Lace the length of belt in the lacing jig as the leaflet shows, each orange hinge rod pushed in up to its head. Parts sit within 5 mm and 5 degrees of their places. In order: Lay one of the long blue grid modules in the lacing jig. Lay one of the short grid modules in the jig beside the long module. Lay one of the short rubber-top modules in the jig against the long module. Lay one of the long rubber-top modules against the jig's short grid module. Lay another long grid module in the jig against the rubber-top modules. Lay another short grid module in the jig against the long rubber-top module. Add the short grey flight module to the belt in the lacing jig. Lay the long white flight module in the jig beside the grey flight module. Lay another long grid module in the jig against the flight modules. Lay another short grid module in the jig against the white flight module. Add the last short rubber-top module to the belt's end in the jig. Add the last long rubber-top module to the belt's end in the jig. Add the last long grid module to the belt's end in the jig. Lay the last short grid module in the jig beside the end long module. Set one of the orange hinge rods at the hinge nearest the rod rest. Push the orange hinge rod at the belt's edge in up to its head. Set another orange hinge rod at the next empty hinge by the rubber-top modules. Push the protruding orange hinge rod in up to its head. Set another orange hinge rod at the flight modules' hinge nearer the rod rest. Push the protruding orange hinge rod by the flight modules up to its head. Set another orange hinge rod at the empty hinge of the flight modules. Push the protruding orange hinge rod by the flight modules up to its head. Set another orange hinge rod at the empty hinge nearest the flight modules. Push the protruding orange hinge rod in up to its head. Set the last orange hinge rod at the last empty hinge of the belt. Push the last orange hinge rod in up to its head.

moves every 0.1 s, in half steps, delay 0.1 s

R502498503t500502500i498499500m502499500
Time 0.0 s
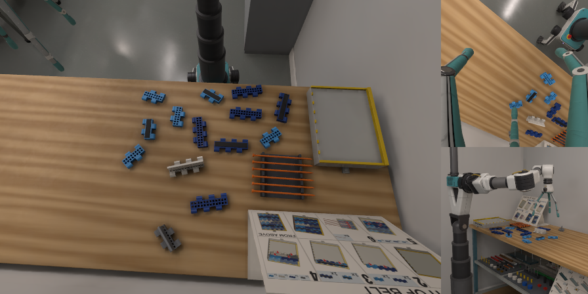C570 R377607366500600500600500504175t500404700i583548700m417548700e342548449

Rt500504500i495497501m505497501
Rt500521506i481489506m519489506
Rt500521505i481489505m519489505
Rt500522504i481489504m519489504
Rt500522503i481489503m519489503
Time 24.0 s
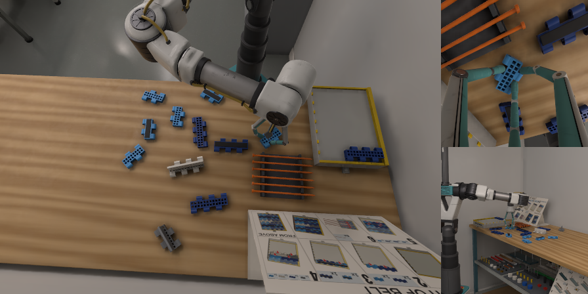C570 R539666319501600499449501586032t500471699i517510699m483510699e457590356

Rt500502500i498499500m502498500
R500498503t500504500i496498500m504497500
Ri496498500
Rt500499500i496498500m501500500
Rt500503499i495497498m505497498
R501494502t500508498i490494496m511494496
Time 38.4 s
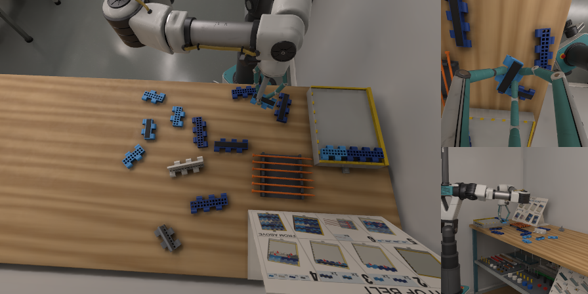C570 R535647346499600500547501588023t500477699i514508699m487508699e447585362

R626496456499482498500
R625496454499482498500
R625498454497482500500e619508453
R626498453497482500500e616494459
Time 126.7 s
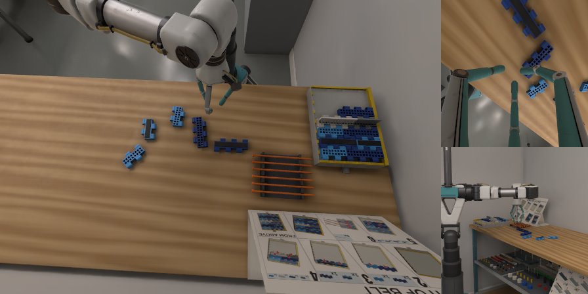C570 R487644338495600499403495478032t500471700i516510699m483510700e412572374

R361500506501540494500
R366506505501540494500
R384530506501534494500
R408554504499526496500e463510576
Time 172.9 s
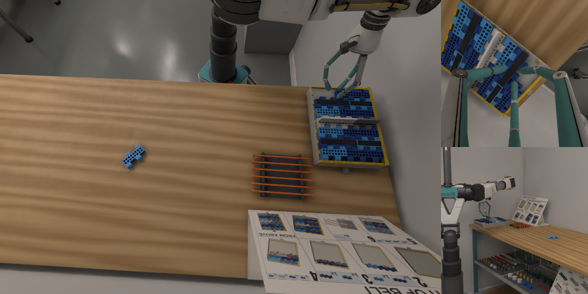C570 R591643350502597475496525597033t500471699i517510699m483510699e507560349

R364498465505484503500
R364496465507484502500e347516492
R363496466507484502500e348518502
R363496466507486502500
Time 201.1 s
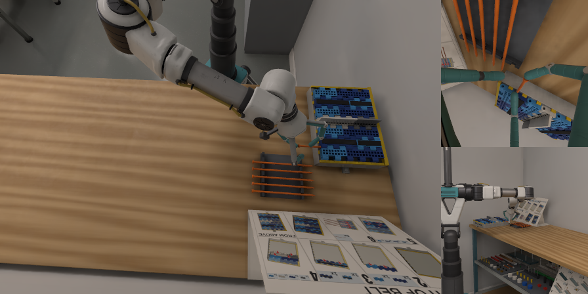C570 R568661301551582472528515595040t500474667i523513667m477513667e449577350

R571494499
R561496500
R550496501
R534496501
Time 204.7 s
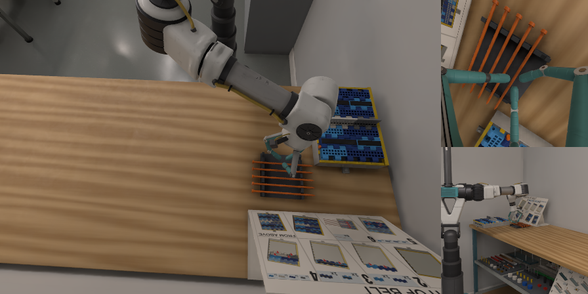C570 R548665292498597476508524597019t500484668i514508668m487508668e470572345

R500540503
R500532503
R500518503
R500506503
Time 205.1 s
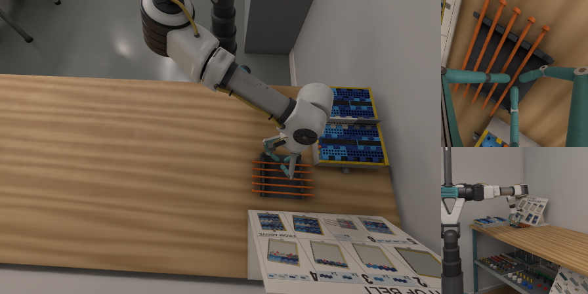C570 R548671292498597476508524597019t500484668i514508668m487508668e471574345

hold
hold
R500496503t500503500i497498500m503499500
R498494501t500505500i496497500m505498500
Rt500505500i496497500m505497500
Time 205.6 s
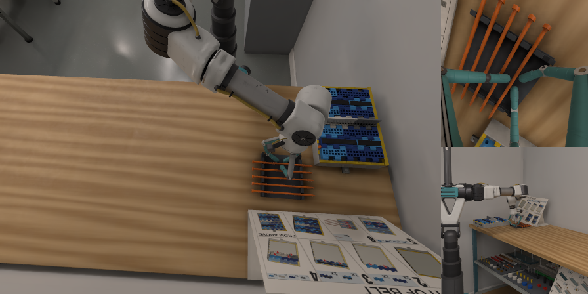C570 R548673292498597476508524597017t500485668i513508668m487507668e471575345

Rt500501499i499499499m501499499
R500496503t500503498i497498498m503498498
hold
Ri497498499
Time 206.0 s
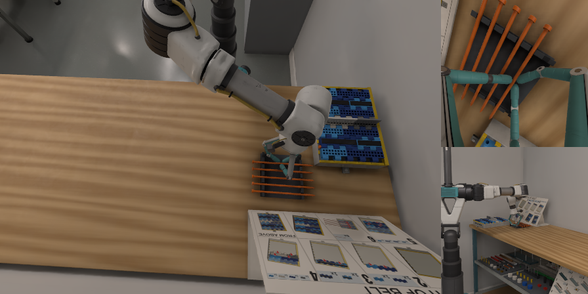C570 R548672292498597476508524597009t500489667i510505667m491505667e471575345

Rt500503499
Rm501498499
hold
R500494503
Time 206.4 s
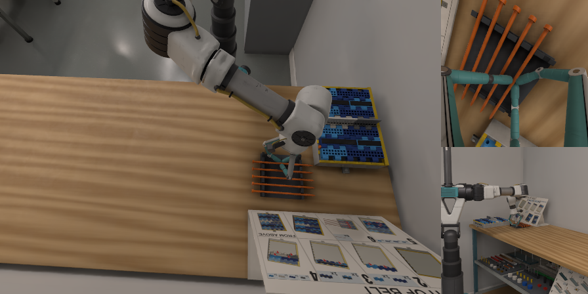C570 R548672292498597476508524597006t500490667i507505666m493505666e471575345

R500492503
R500486503
R498480504
R499468506
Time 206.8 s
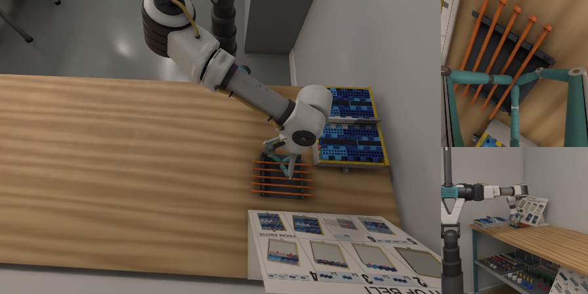C570 R548672292498597476508524597005t500490667i507505666m493505666e471575345

R500460510502500499500
R502460532509500498500
R504468556516500498500t500504498i500498500
R506480577522498498500
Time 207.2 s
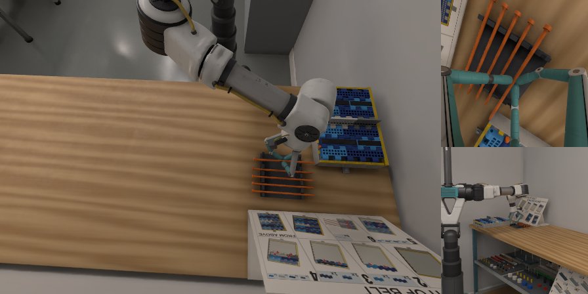C570 R548666293498597477509523597005t500490667i507505666m493505666e469573345

R509488588524498498500
R510494589527498499500
R508496583524498498500e496498501
R504500566520498499500e500500500
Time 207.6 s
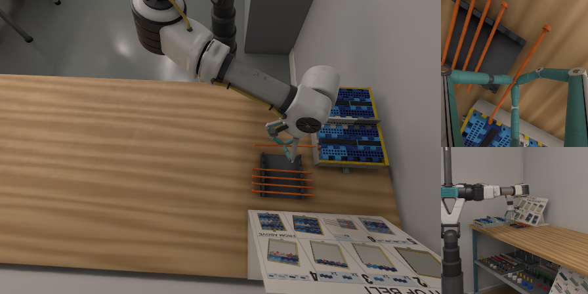C570 R549664306500599488508512599005t500490667i508505667m493505666e467573345

R502502547514500499500t500503498m500497500
R501502527
hold
hold
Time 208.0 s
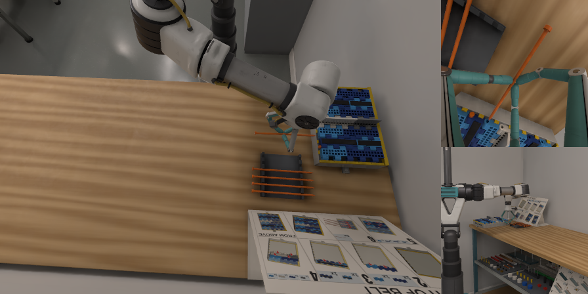C570 R550665317500600500507500600006t500490667i508505667m493505667e467573345

hold
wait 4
R498498501
hold
hold
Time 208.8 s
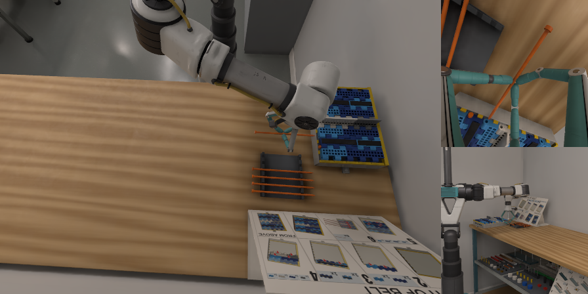C570 R550665318501600500508499600005t500490667i508505667m493505667e467573345

hold
R510498500500496503500
R519500498499494506500
R527500499
R530500499
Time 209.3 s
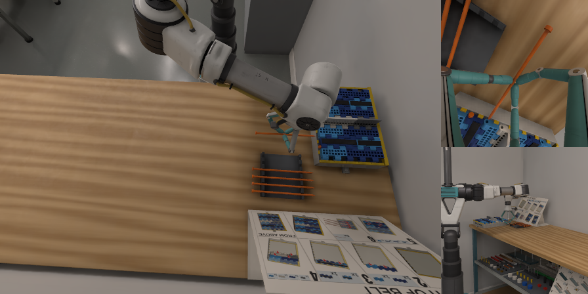C570 R552665317499600501506500600005t500490667i508505667m493505667e469573345

R530498499
R533498499
R540498502
R547498501
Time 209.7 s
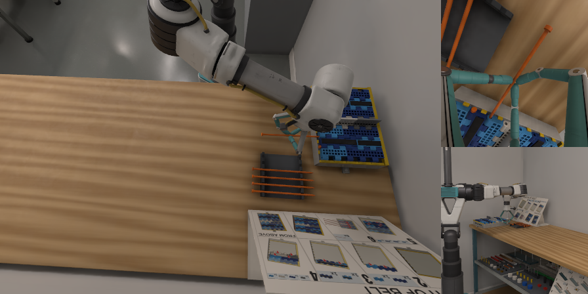C570 R557666316498600501505500600005t500490667i508505667m493505667e475573345

R551496500
R551496500
R537496501
hold
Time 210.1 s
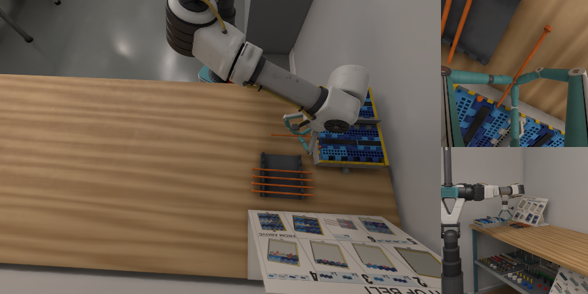C570 R565666316498600501505500600005t500490667i508505667m493505667e484574344

hold
hold
Rt500503499m500498500
Rt500501500i500499500m500499500
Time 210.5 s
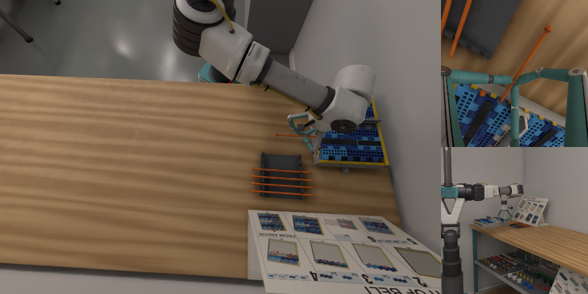C570 R568666316498600500505500600005t500490667i508505667m493505667e486574345

Rt500499500i501500500m499500500
Ri501501500m499501500
Rt500498499i502501500m498501500
Rt500498500i503501500m497501500
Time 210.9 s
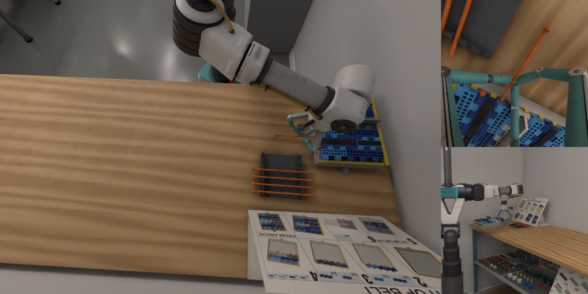C570 R568666316498600500505500600008t500488668i508505667m492505667e486574345

Rt500494500i506503500m494503500
Rt500490500i510505500m490506500
Rt500489500i511506500m488507500
Rm488506501
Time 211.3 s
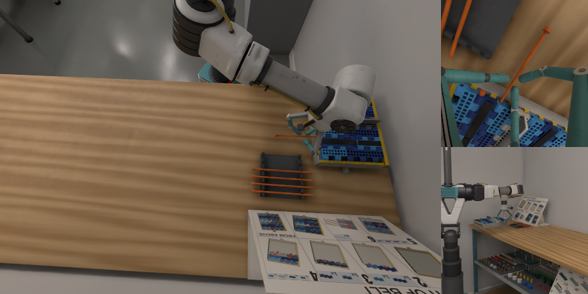C570 R567666316498600500505500600021t500481667i515509667m487509666e486574345

Rm488504501
Rt500499500m490503502
hold
Rm496501502
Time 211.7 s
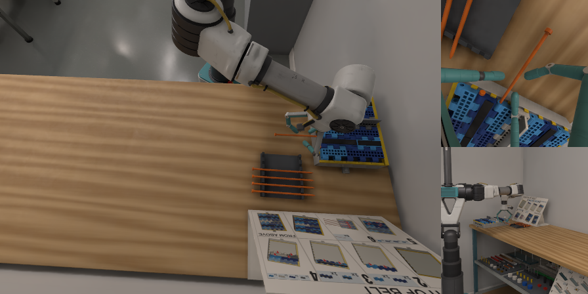C570 R568665316499600500505500600040t500474667i522513667m476514666e486574345

R497498502m497500502
R484488502499502498500m498499502
R470480504496502495500m499499502
R457474501493506485500m502499501
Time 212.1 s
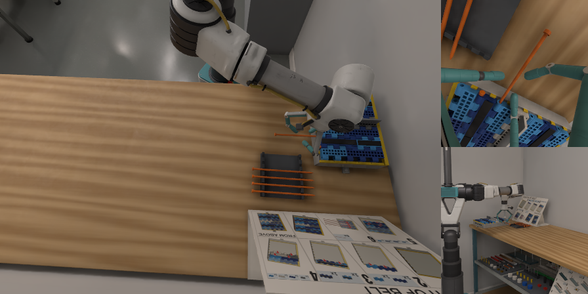C570 R567665316499600500505500600042t500474667i522513667m473515668e485574344

R452474500489510473500m504499499
R450480499487512464500
R453482499487512462500
R456484499487512462500
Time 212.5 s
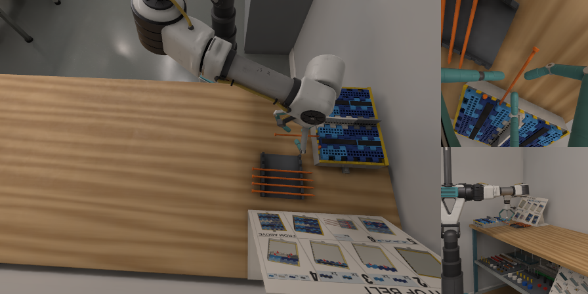C570 R560661315515599493511505599040t500474667i522513667m477513668e467573345

R456486499486512463500
R457486501484512464500
R457486501483512463500
R457488501483512463500
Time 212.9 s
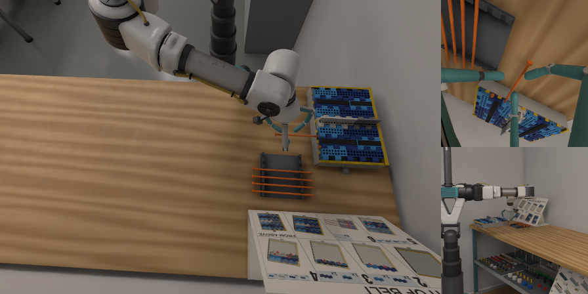C570 R553659313535592483520511597040t500474667i522513667m477513668e446575351

R456494499484510467500
R465508497488506476500
R476522496494504487500
R492526496
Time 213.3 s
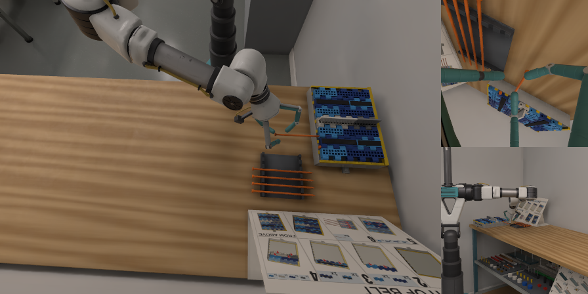C570 R548658312550582473527515595040t500474667i522513667m477513668e430576359

R505518496
R517508499
R527500502
R535496503
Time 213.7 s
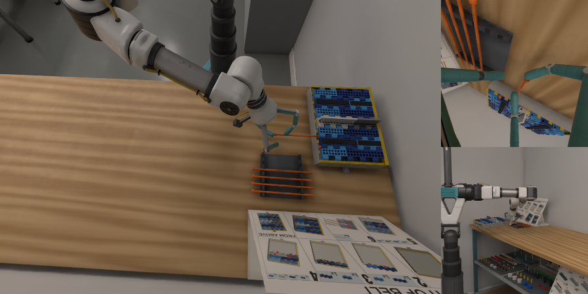C570 R548662311551582472528515595040t500474667i522513667m477513668e430576359

R542492502
R554492500
R561492500
R568492499
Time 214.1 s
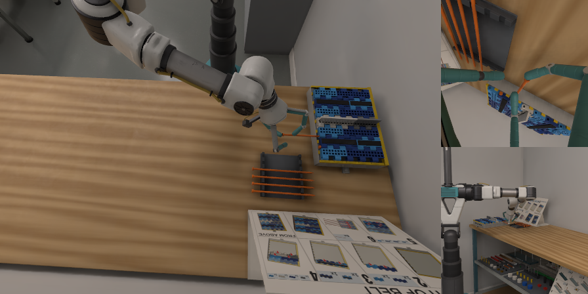C570 R556661311551582473528514595040t500474667i523513667m477513668e436576355

R568494499
R571494499e566496473
R571496499
R574494500
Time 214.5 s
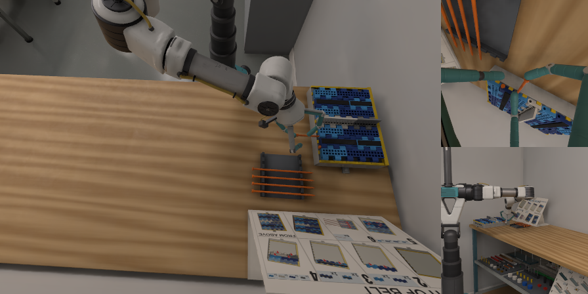C570 R568661310551582473528514595040t500474667i523513667m477513668e447576351

R572494501
R564496500
R551496500
R537496501
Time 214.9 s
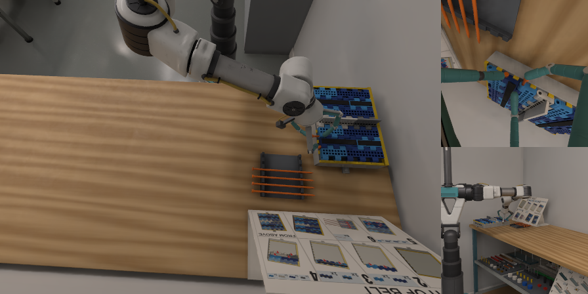C570 R579660309550582472528514595040t500474667i522513667m477513668e459575347

R525496503
hold
hold
Ri500500501
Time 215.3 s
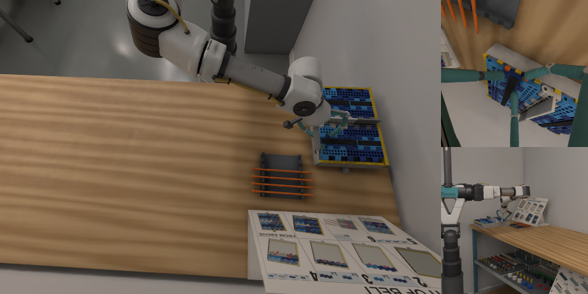C570 R585660309550582472528515595040t500474667i523513667m477513668e464576346

hold
Ri500501501
R500496503t500503500m503499500
R493488503t500508500i499500500m507496500
R483478504t500501500i498499499m501499500
R471470505t500502498i493496497m503498498
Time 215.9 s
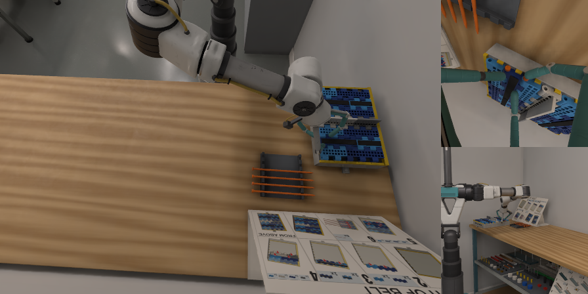C570 R584660309551582472528515595035t500478667i523513668m480512668e464576346

R465464505t500502498i493496498m503498498
R466456496499498506500t500502501i499500501m502499501
R468448485500498513500t500503502i497499502m503498502
R455456469503496526500t500503501i497498501m503498501
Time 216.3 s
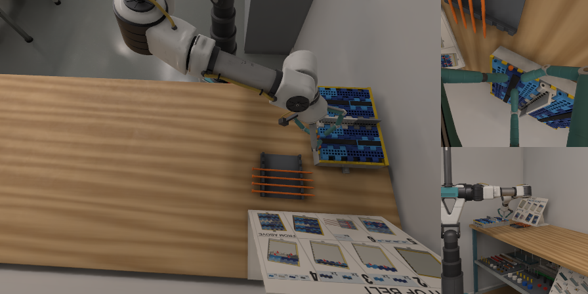C570 R579655309550582472528515595026t500480666i517510666m483510666e458575347

R440472453506494536500t500501500i500499500m501500500
R429486444507492543500t500503498i497498498m504498498e526482494
R424492440508492545500t500501500i498499500m501500500e539482492
R424498443506492546500t500502499i497499499m503498499e547482491
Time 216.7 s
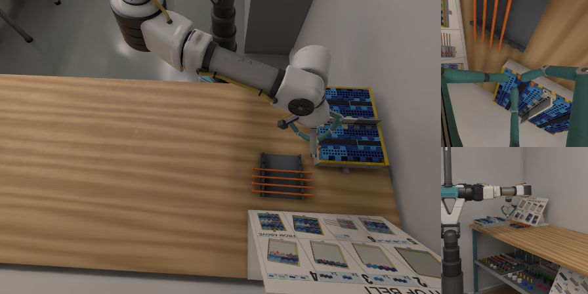C570 R571650303538589475523517596022t500482667i516509667m485509668e459572347

R424506443503492546500t500502499i497499499m503498499
R429532447502494544500t500500501i500500501m499500501
R434560450501494540500
R455576467500496528500
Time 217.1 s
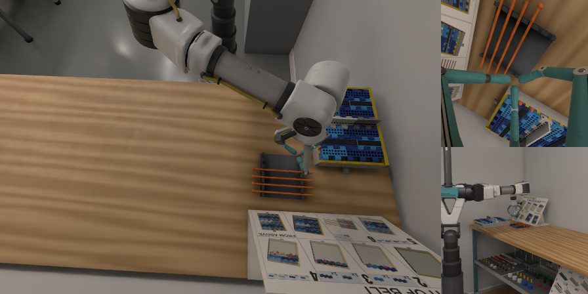C570 R556651293514597480513518597015t500485666i512507666m489506666e467570346

R472576481498498517500m499501500
R488548494498500507500
R496522501
hold
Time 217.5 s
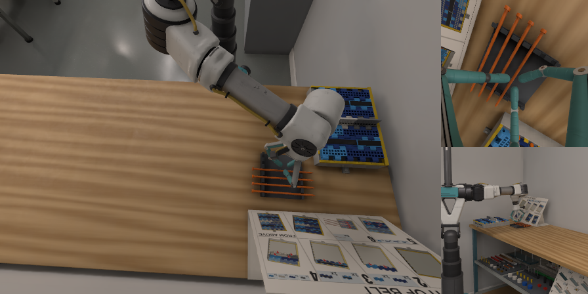C570 R547665286499598481508519598018t500484668i513508668m486508668e473573345

hold
hold
R500512503
R500528503
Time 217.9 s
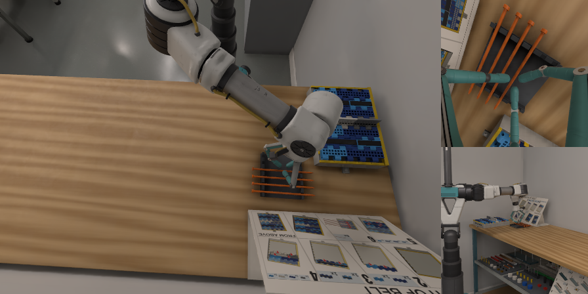C570 R547666286498598481508519598018t500484668i513508668m486508668e473573345

R500536503
R500532503
R500518503
hold
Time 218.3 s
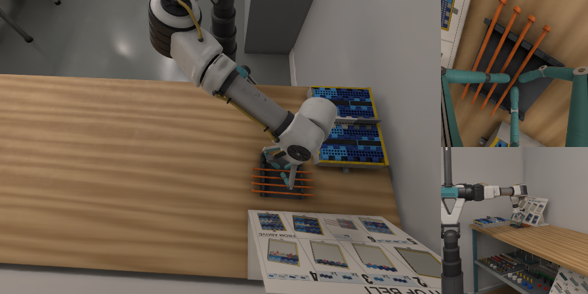C570 R547672286498598481508519598018t500484668i513508668m486508668e474575345

hold
hold
Rt500503500i498499500m502498500
Rt500505500i496497500m504497500
R499496506t500505500i496497500m504497500
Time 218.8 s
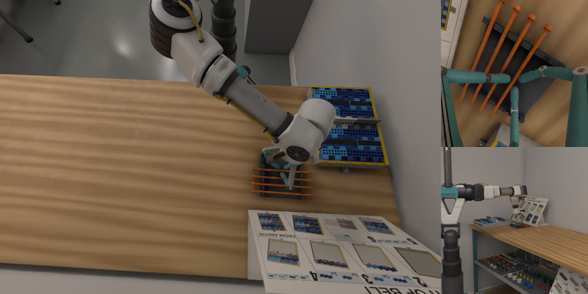C570 R547672286498598481508519598017t500485668i513507668m487508668e474575345

Rt500501500i499500500m501500500
Rt500503498i497499498m503499498
Ri497498498
Rt500504498i497498498m503498498
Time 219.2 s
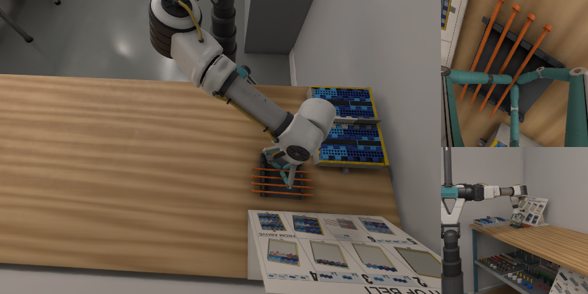C570 R547672286498598481508519598008t500489667i508505667m491505667e474575345

hold
hold
Rm501499500
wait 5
R500496503
R500492503
R500486503
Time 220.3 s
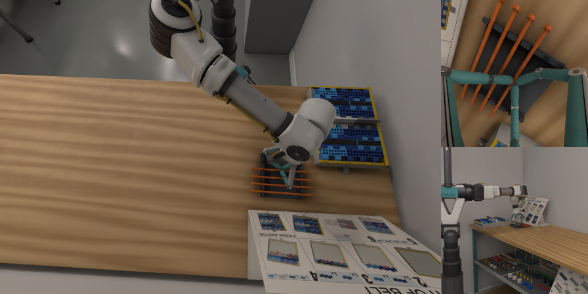C570 R547672286498598481508519598005t500490667i507505666m493505666e474575345

R498480504
R498466507500500500500
R500458513502500499500
R503458539504500499500
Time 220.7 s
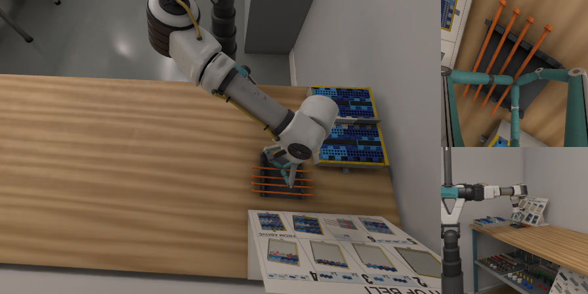C570 R547670287498598481508519598005t500490667i507505666m493505666e474575345

R505470567510498500500
R507484592513498500500
R508492603516498500500e480492503
R508496609516500500500
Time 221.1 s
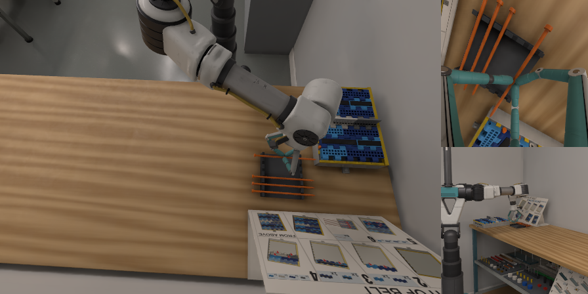C570 R549664298499599486508514599005t500490667i507505666m493505666e470573345

R509498611517498499500
R508498606517498499500
R506500597514498499500
R505498580512500498500
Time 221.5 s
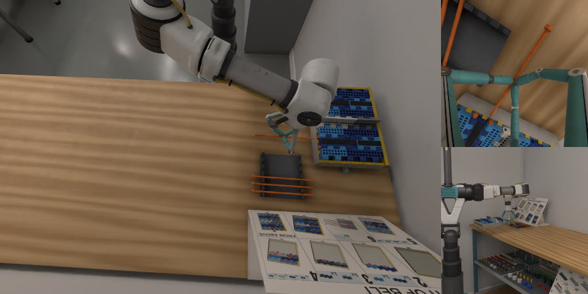C570 R550665317500600495507505600005t500490667i507505666m493505666e467572345

R503498562510500500500
R503498536
R502498519
hold
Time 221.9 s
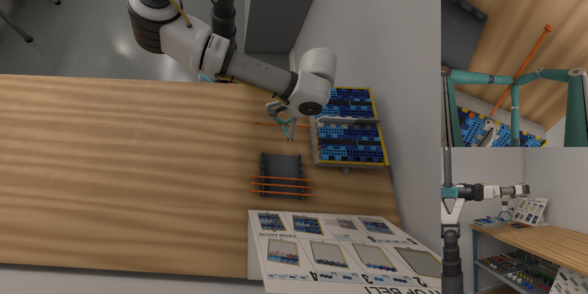C570 R551665326500600500507500600005t500490667i507505666m493505666e466573346

hold
hold
R507498502500500497500
R516498500499500496500
R521498501
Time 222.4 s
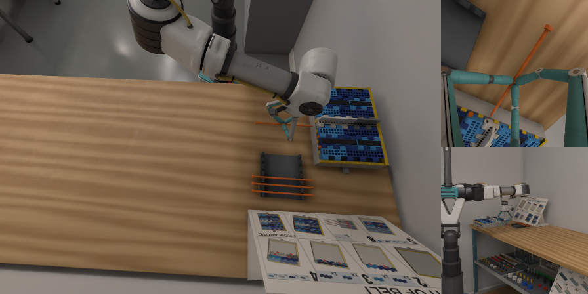C570 R551665327500600501507499600005t500490667i507505666m493505666e466573346

R524498501
R527498502499500498500
R531496501
R534496501
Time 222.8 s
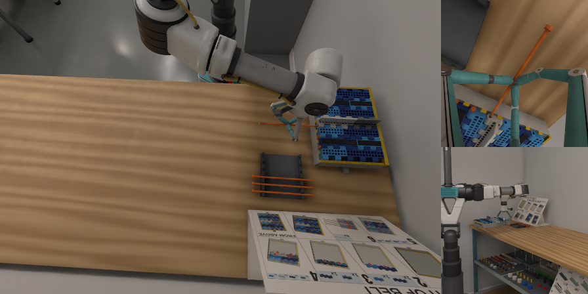C570 R556665326502600500507500600005t500490667i507505666m493505666e469573345

R538496500
R544498501
R546498499
R532498502
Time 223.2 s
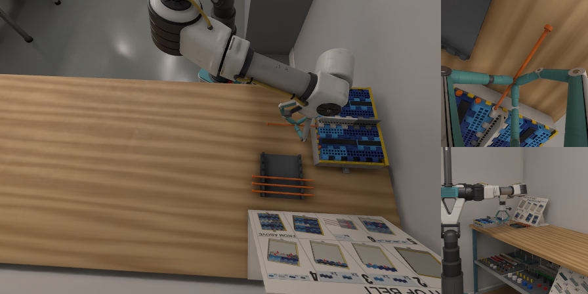C570 R563665326502600500507500600005t500490667i507505666m493505666e475573345

R517496502
hold
hold
hold
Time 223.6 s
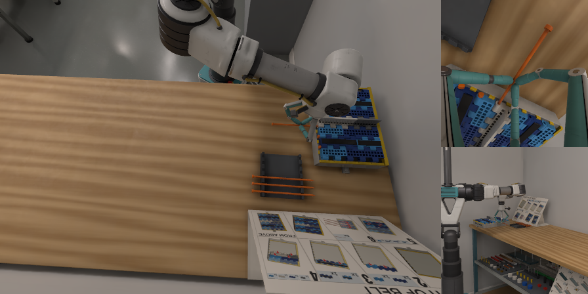C570 R566665326502600500507500600005t500490667i507505666m493505666e479573344

Rt500502499
Rt500498500i503501500m497501500
Rt500489500i511505501m489505501
Rt500484501i515508502m485508502
Ri512506501m488506501
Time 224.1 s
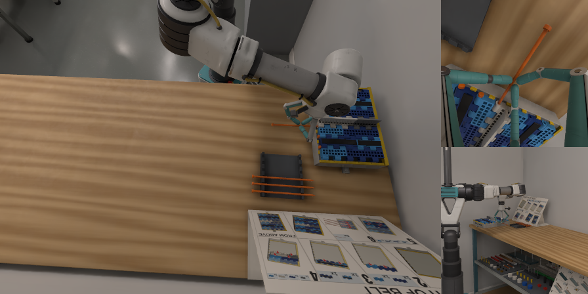C570 R567665326502600500507500600013t500486667i511507666m489507666e479573344

Rm494503500
Ri502501500
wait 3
R495496504
R480486503499500496500
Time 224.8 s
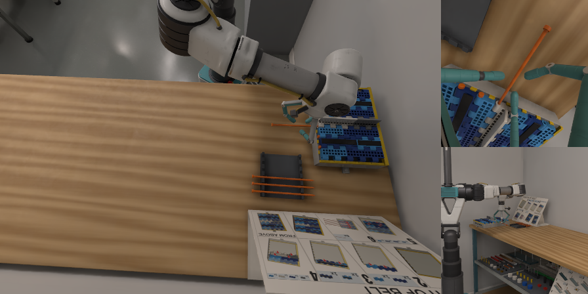C570 R566665326502600500507500600039t500474667i523513667m477513667e479573344

R461474503496502488500
R449470500491506476500
R443474499487510467500
R443480499484514461500
